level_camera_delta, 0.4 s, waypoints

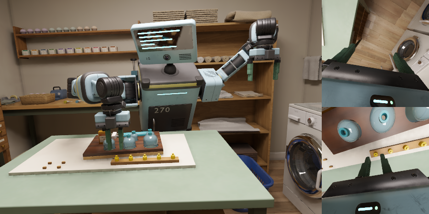R -171 267 694, 1 100 0, 100 -1 1, 29. L 440 62 907, 0 100 0, 98 0 17, 110. Base. Camera 344, -1 19 98, 100 4 0

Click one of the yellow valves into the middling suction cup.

R502518496499500500500 L500500500 B500500500
